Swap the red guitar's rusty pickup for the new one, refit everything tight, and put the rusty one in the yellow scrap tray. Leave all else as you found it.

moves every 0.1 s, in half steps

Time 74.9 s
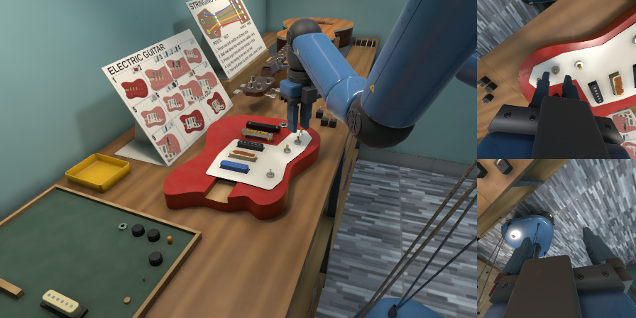C533 R613600493500600500574500567094e631563418 L529603449499600500410499456027e548556373

hold
L499500498
hold
L500502500
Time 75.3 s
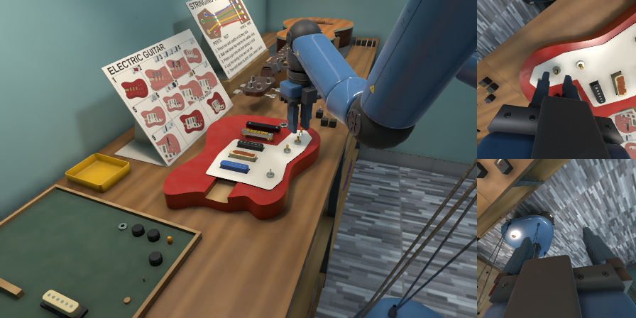C533 R613600493500600500574500567094e631563418 L529603449500600501410500457027e548557372

L500516500
L500530500
L499536498
L499532498
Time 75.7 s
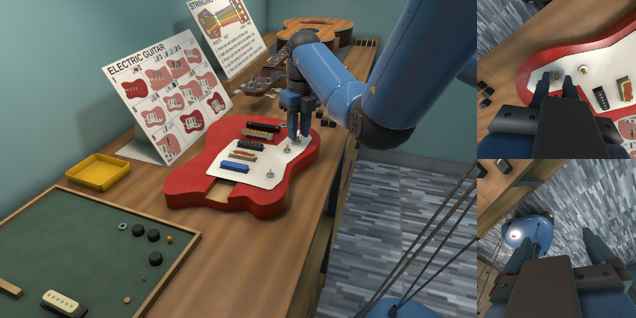C533 R613600493500600500574500567094e631563418 L529608449500600500410500457027e548557372

L499526498
L500520500
hold
hold
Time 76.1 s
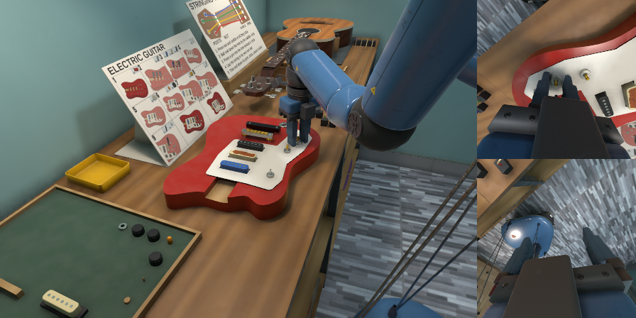C533 R613600493500600500574500567094e631563418 L529613449500600500410500457027e548557371

L502500499500500500473
hold
hold
hold
hold
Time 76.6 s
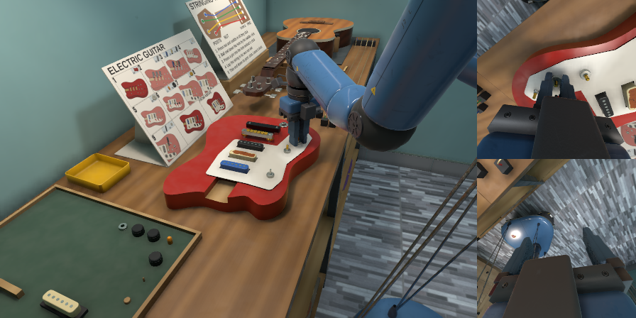C533 R613600493500600500574500567094e631563418 L529613449500600500410500457017e548557371

hold
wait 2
L500498500499454498500
L500498500499406498500
L500498500500392500500
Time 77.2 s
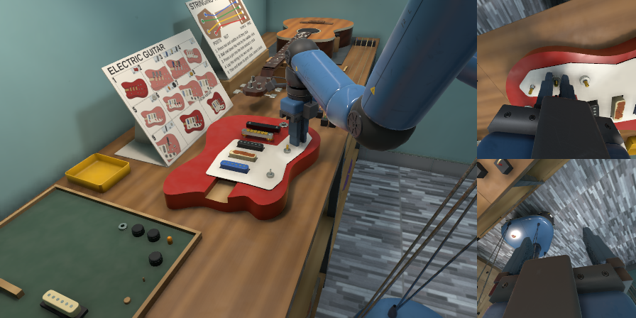C533 R613600493500600500574500567094e631563418 L529613449501600500431500428016e548557372

L500500500498392501500
L500500500498390501500
L500498500500390500500
L500498500500392500500
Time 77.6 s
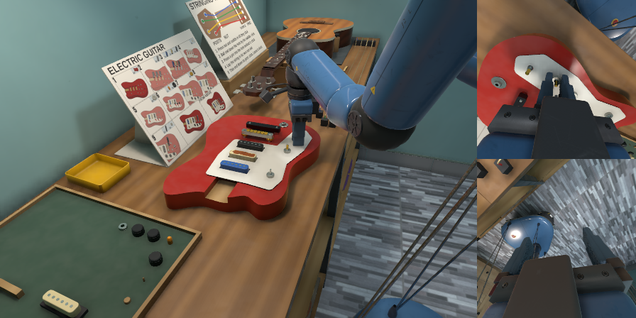C533 R613600493500600500574500567094e631563418 L529613449500600500507500400016e548557372

L500498500500392500500
L500498500500390500500
L500498500500390500500
L500498500500392500500
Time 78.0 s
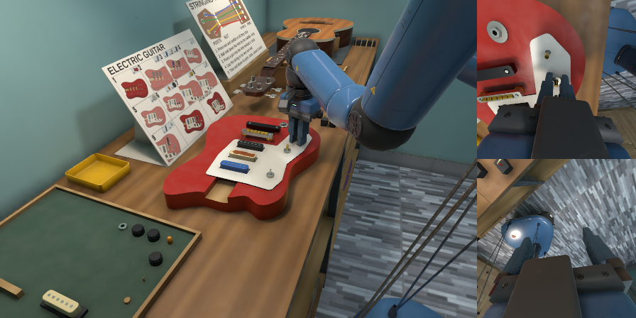C533 R613600493500600500574500567094e631563418 L529613449500600500579500438016e548557372

L500498500500392500500
L500498500500390500500
L500498500500390500500
L500498500500392500500
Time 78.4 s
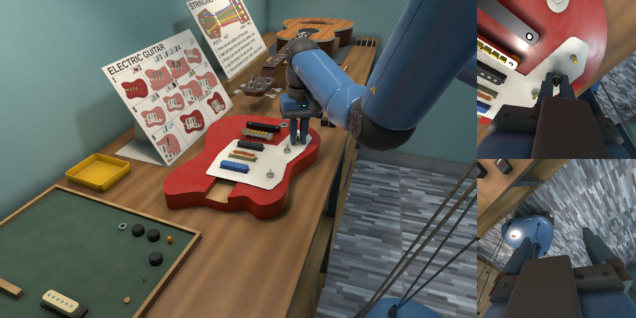C533 R613600493500600500574500567094e631563418 L529613449500600500599500517016e548557372

L500498500500392500500
L500498500500390500500
L500498500500390500500
L500498500500392500500
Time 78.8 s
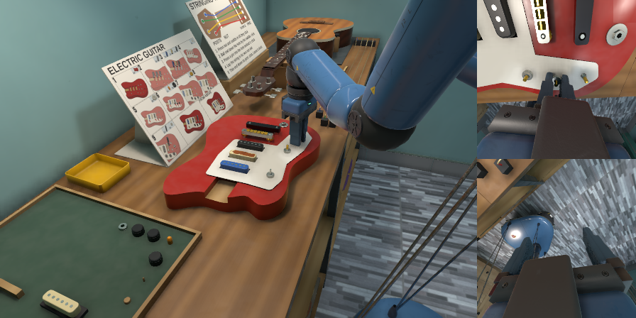C533 R613600493500600500574500567094e631563418 L529613449500600500562500579016e548557372

L500498500500392500500
L500498500500392500500
L500498500500392500500
L500498500502390499500
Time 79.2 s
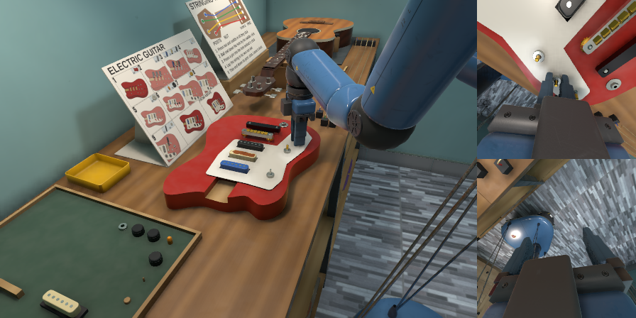C533 R613600493500600500574500567094e631563418 L529613449500600499474500597016e548557372

L500498500502390499500
L500498500500392500500
L500498500500392500500
L500498500500390500500
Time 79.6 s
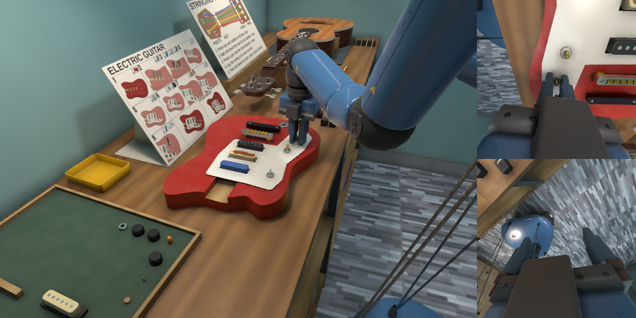C533 R613600493500600500574500567094e631563418 L529613449500600500411500545016e548557372

L500498500500398500514
L500498500500438500511
L500498500500478500500
hold
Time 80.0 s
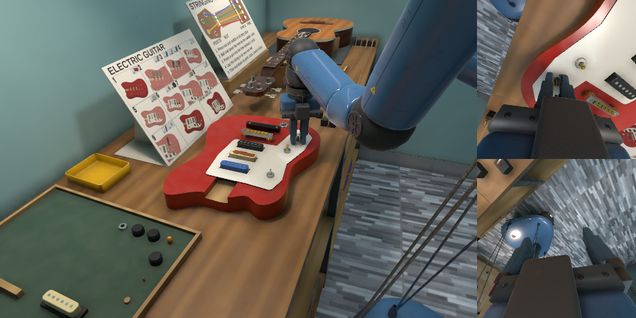C533 R613600493500600500574500567094e631563418 L529613449500600500400500497019e548557372

hold
hold
L500500500500508500500
L500500500500548500500
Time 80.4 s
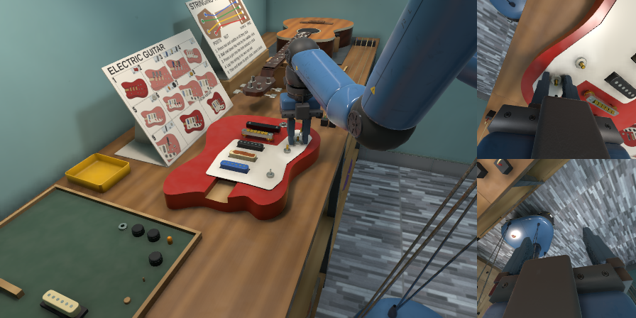C533 R613600493500600500574500567094e631563418 L529613449500600500400500498027e548557372

L502500499500588500500
L501500497500604500500
L499500498500608500500
L500500500500610500500
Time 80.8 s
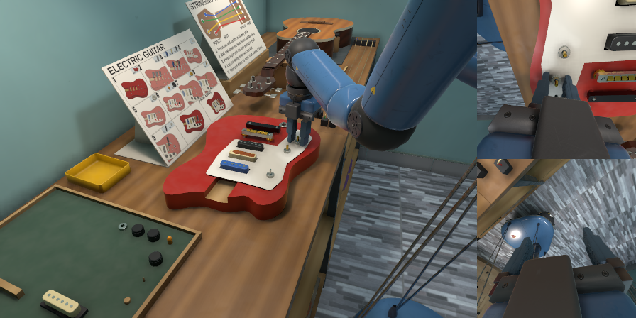C533 R613600493500600500574500567094e631563418 L529613449500600500419500559027e548557372

L500500500500610500500
L500500500500608500500
L500500500500608500500
L500500500500610500500
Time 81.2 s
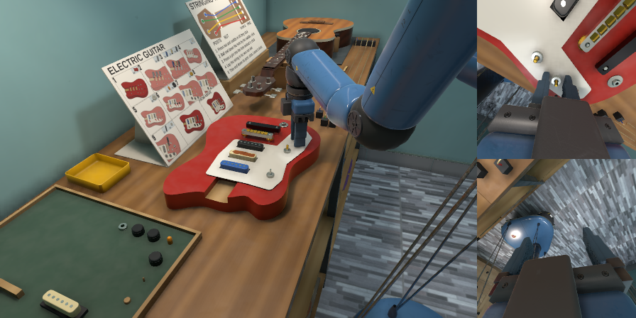C533 R613600493500600500574500567094e631563418 L529613449500600500500500600027e548557372

L500498500500610500500
L500498500500608500500
L500500500500608500500
L500500500500608500500
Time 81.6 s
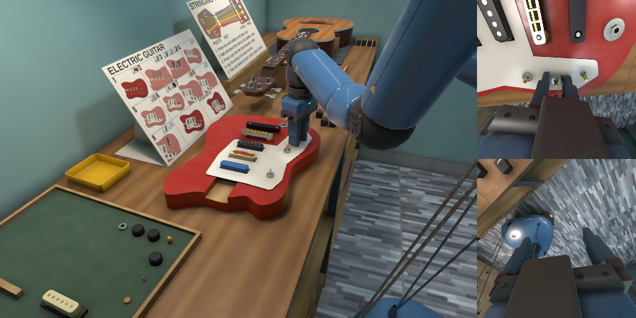C533 R613600493500600500574500567094e631563418 L529613449500600500575500566027e548557372

L500500500500608500500
L500500500500610500500
L500500500500610500500
L500498500500608500500
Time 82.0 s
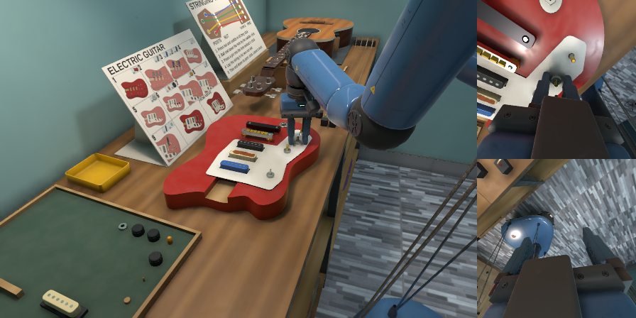C533 R613600493500600500574500567094e631563418 L529613449500600500600500499027e548557372

L502498499500608500500
L502500499500610500500
L499500498500610500500
L499500498500608500500
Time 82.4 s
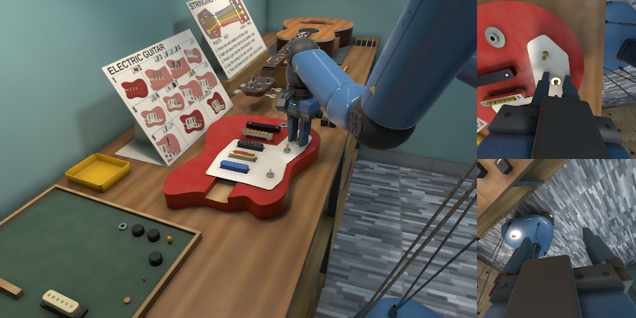C533 R613600493500600500574500567094e631563418 L529613449500600500566500425027e548557372

L500500500500608500500
L500500500500608500500
L500498500502608499500
L500498500502610499500
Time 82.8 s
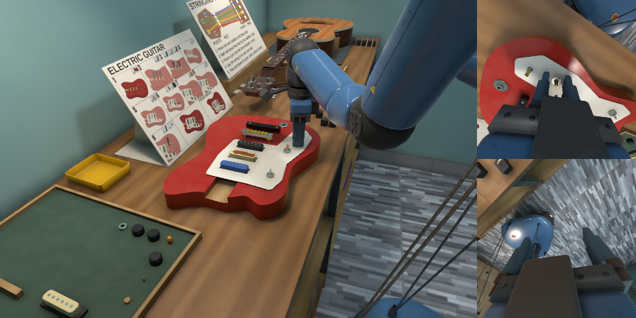C533 R613600493500600500574500567094e631563418 L529613449500600500479500402027e548557372

L500500500500610500500
L500500500500608500500
L500500500500600500500
L500500500500562500500
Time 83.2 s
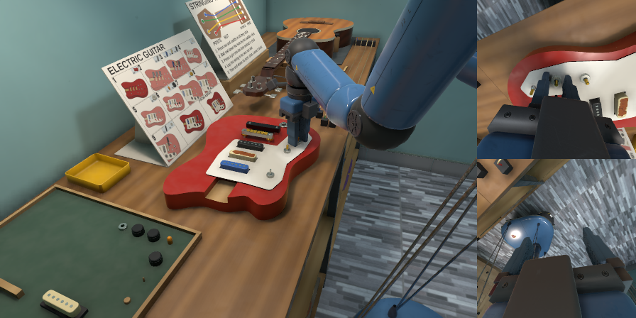C533 R613600493500600500574500567094e631563418 L529613449500600500420500440027e548557372

L500498500500522500500
hold
L500500500500500500473
hold
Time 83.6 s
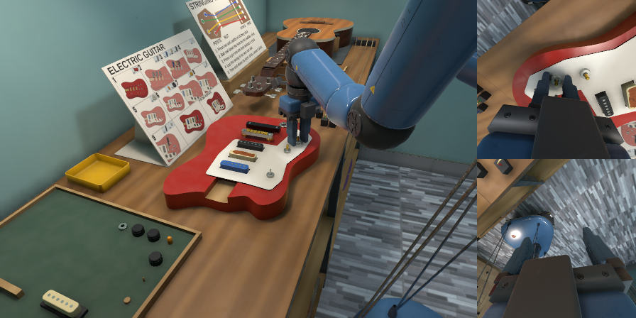C533 R613600493500600500574500567094e631563418 L529613449500600500410500457027e548557372

hold
hold
hold
hold
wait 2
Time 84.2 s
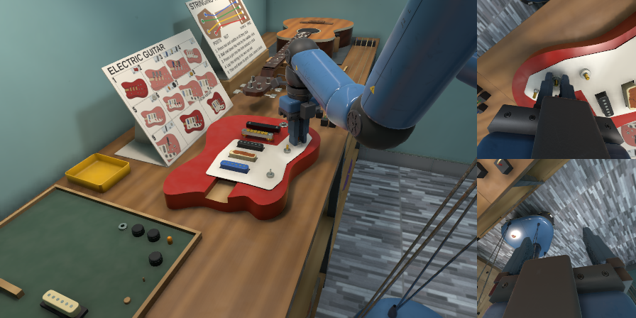C533 R613600493500600500574500567094e631563418 L529613449500600499410500457017e548557372

L500498500500452500500
L500498500500406500500
L500498500500394500500
L502498499500392500500
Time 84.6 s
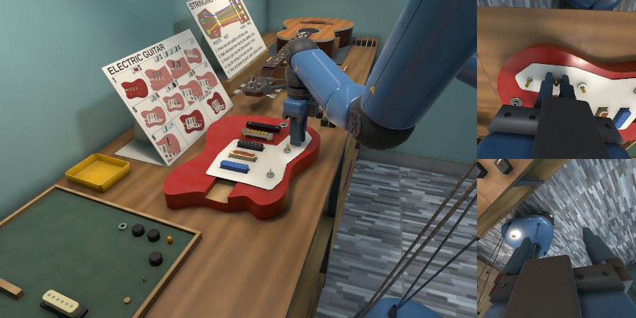C533 R613600493500600500574500567094e631563418 L529613449500600500456500410017e548557372

L502498499500390500500
L502498499500392500500
L500498500500392500500
L500498500500390500500
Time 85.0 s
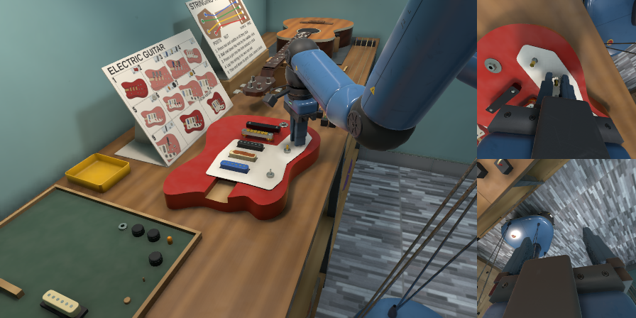C533 R613600493500600500574500567094e631563418 L529613449500600500527500404017e548557372

L500498500500390500500
L500498500500392500500
L500498500500392500500
L500498500500392500500
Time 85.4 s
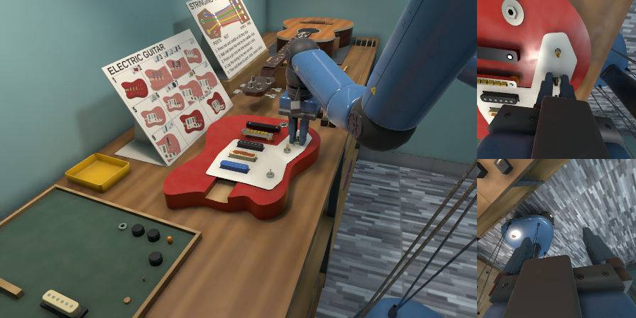C533 R613600493500600500574500567094e631563418 L529613449500600500594500465017e548557371

L500498500500390500500
L500498500499390498500
L500498500499392498500
L500498500500392500500
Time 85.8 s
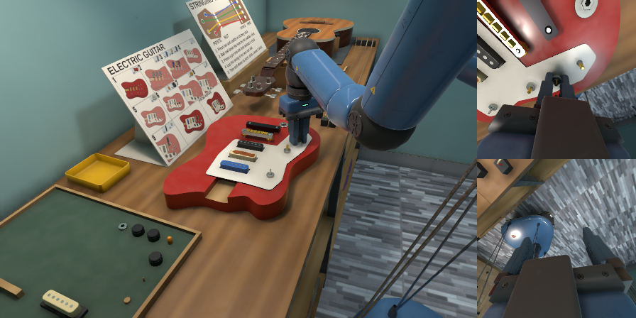C533 R613600493500600500574500567094e631563418 L529613449500600500589500546017e548557372

L500498500500390500500
L500498500500390500500
L500498500500392500500
L500498500500392500500
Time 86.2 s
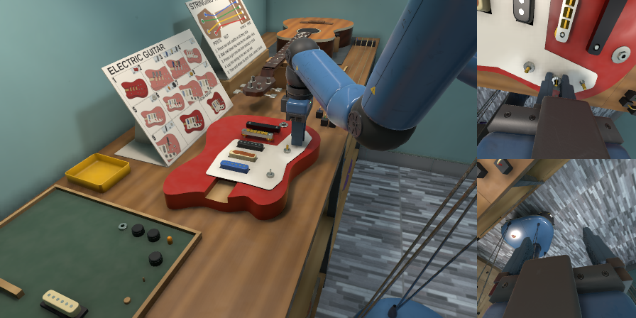C533 R613600493500600500574500567094e631563418 L529613449500600500525500597017e548557372

L500498500500390500500
L500498500500390500500
L500498500500392500500
L500498500500392500500
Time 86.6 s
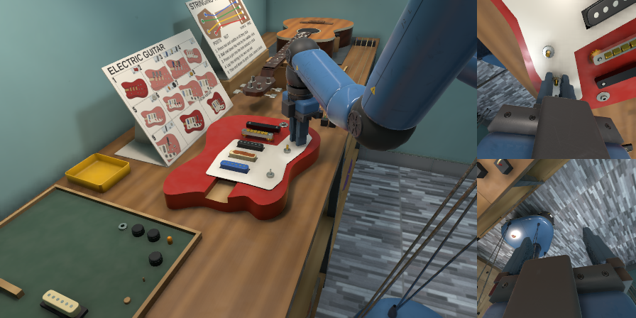C533 R613600493500600500574500567094e631563418 L529613449500600500454500589017e548557372

L500498500500392500500
L500498500500392500500
L500498500500390500500
L500498500500398500514
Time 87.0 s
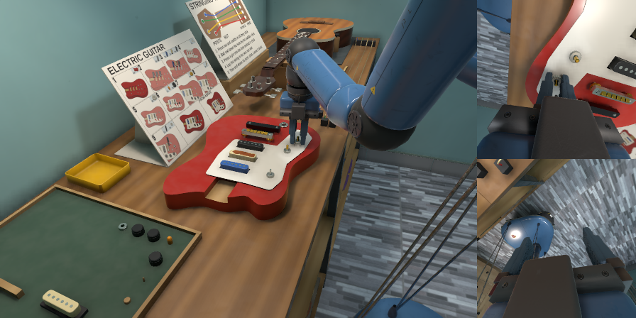C533 R613600493500600500574500567094e631563418 L529613449500600500403500525017e548557372

L500498500500438500510
L500498500500478500500
hold
hold
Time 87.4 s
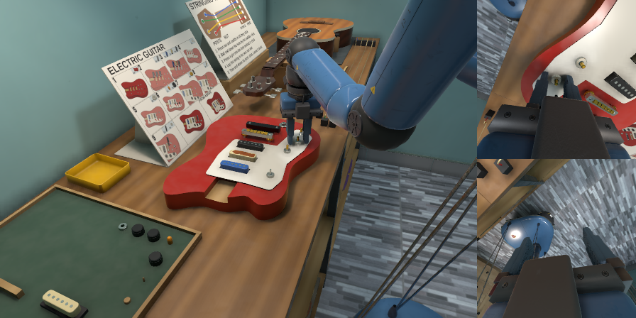C533 R613600493500600500574500567094e631563418 L529612450500600500400500497031e548557372

hold
L501500497500508500500
L501500497500548500500
L500500500500588500500
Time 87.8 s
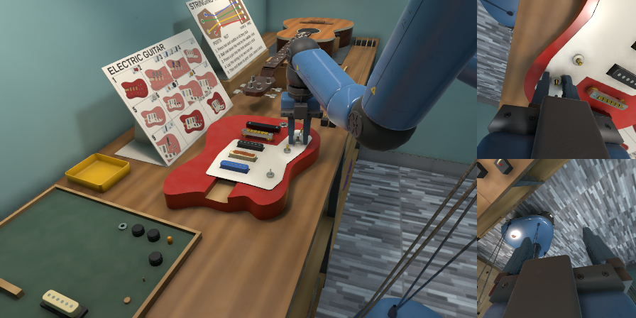C533 R613600493500600500574500567094e631563418 L529612449500600500401500513027e548557372

L500500500500606500500
L500500500500608500500
L500500500500608500500
L500500500500610500500
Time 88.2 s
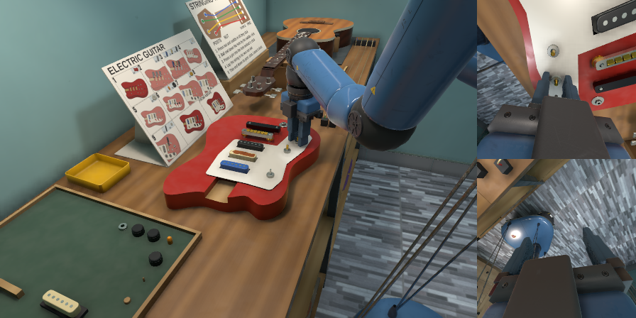C533 R613600493500600500574500567094e631563418 L529612449500600500451500587027e548557372

L500498500500610500500
L500498500500608500500
L500500500500608500500
L499500498500608500500
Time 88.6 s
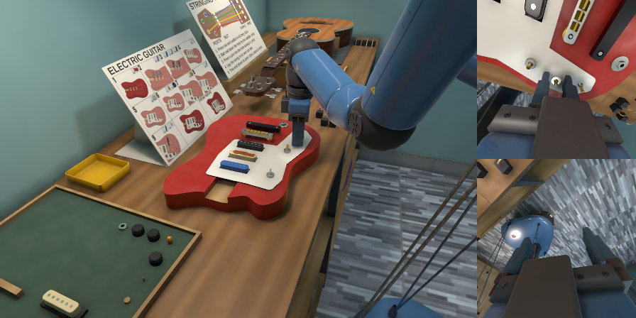C533 R613600493500600500574500567094e631563418 L529612449500600500531500595027e548557372

L499500498500610500500
L500500500500610500500
L500500500500608500500
L500498500500608500500
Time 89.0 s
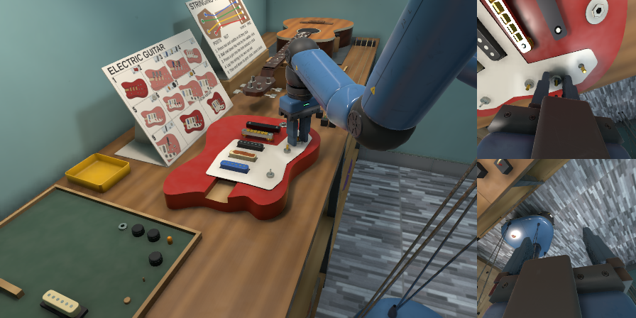C533 R613600493500600500574500567094e631563418 L529612449500600500592500540027e548557372

L500498500500608500500
L500500500500610500500
L500500500500610500500
L500500500501608502500
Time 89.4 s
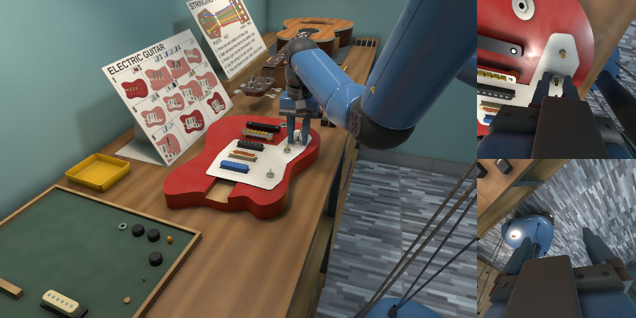C533 R613600493500600500574500567094e631563418 L529612449500600500591500459027e548557372

L502500499501608502500
L502500499500608500500
L500498500500608500500
L500498500500610500500
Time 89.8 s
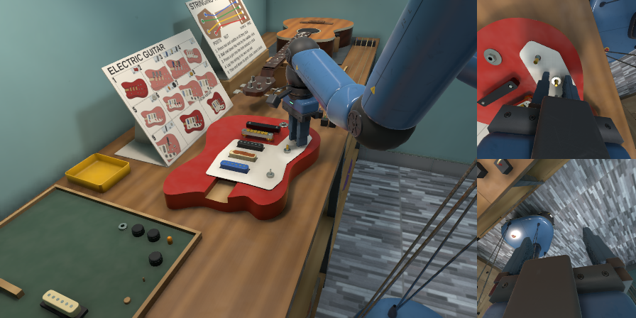C533 R613600493500600500574500567094e631563418 L529612449500600500531500405027e548557372

L499500498500610500500
L500500500500608500500
L500500500500608500500
L500500500500610500500
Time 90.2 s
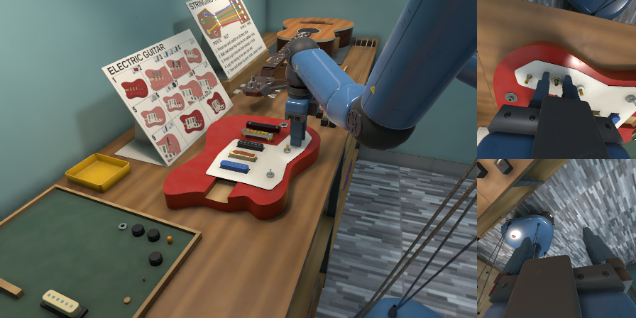C533 R613600493500600500574500567094e631563418 L529612449500600500450500413027e548557372

L500500500500610500500
L500498500502600499500
L500498500502562499500
hold
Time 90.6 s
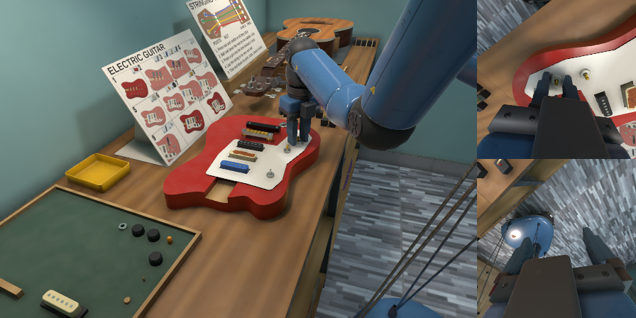C533 R613600493500600500574500567094e631563418 L529612449500600500410500456027e548557372

hold
L500500500500500500473
hold
hold
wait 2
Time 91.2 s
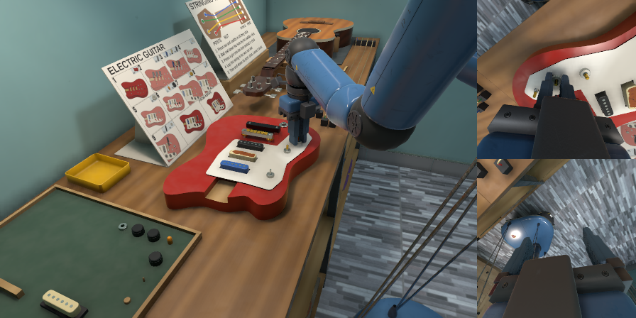C533 R613600493500600500574500567094e631563418 L529612449500600500410500456016e548557372

hold
hold
hold
L502500499500454500500
L502500499500406500500
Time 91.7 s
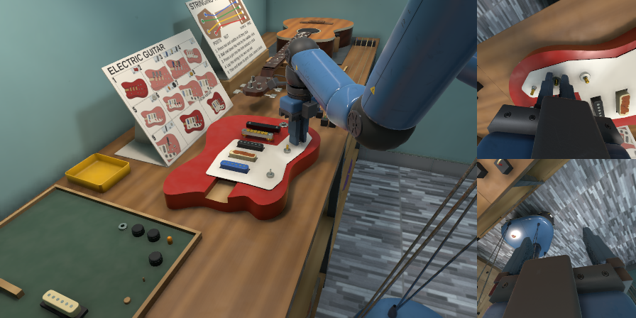C533 R613600493500600500574500567094e631563418 L529612449500600500423500436016e548557372

L502500499500392500500
L502500499500392500500
L502500499500392500500
L502500499499392498500
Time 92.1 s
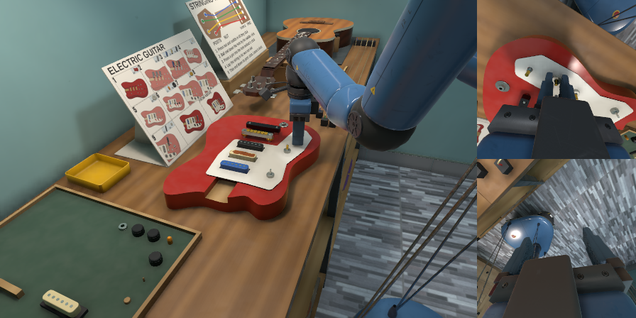C533 R613600493500600500574500567094e631563418 L529612449500600500496500400016e548557372

L502500499499392498500
L502500499500390500500
L502500499500390500500
L500500500499392498500
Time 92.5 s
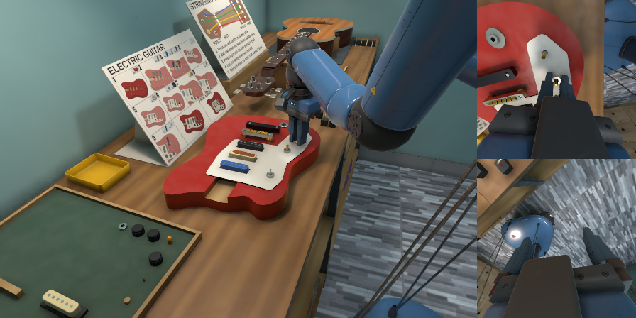C533 R613600493500600500574500567094e631563418 L529612449500600500572500430016e548557371

L500500500499392498500
L500500500500390500500
L500500500500390500500
L500500500500392500500
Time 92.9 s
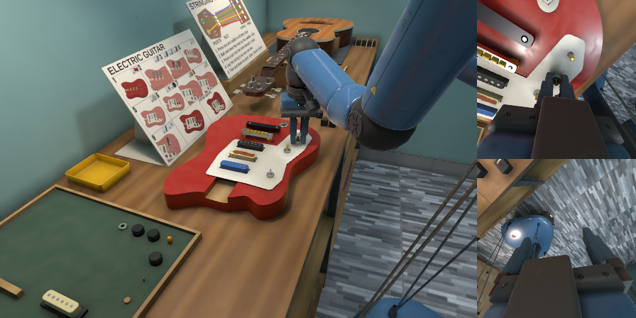C533 R613600493500600500574500567094e631563418 L529612449500600500600500506016e548557372

L500500500500392500500
L500500500500390500500
L500500500500390500500
L500500500500392500500
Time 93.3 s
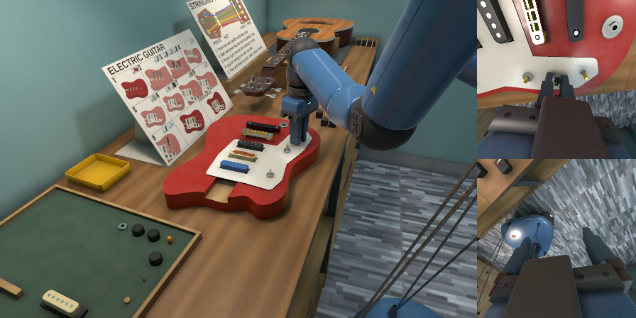C533 R613600493500600500574500567094e631563418 L529612449500600500562500578016e548557372

L500500500500392500500
L500500500500392500500
L500500500500390500500
L500500500500390500500
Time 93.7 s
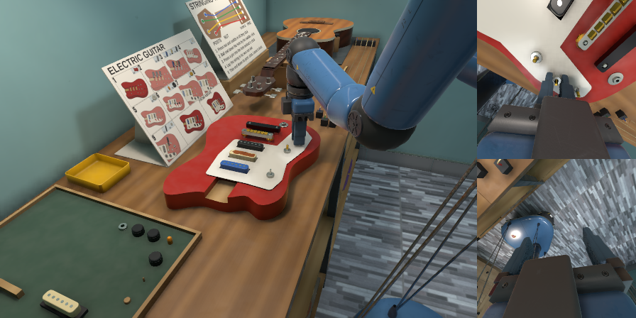C533 R613600493500600500574500567094e631563418 L529612449500600500494500600016e548557372

L500500500500392500500
L500500500500392500500
L500500500500390500500
L499500498500390500500
